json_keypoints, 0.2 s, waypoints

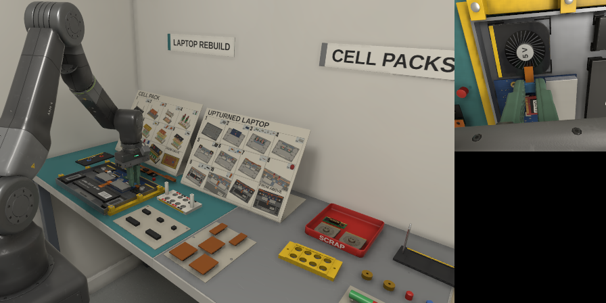R 512 183 30, 0 0 -100, -100 -1 0, 13. Base. Camera -94 -727 553, 73 59 -35, 64 -77 3
{"arm": {"points": [511.9, 182.6, 150.4, 528.2, 183.1, 30.4, 495.7, 182.9, 30.4]}, "base": [0.0, 0.0, 0.000]}

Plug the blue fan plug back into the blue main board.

{"arm": {"points": [510.8, 182.1, 140.1, 520.9, 182.6, 20.1, 500.9, 182.5, 20.1]}, "base": [0.0, -0.1, 0.000]}
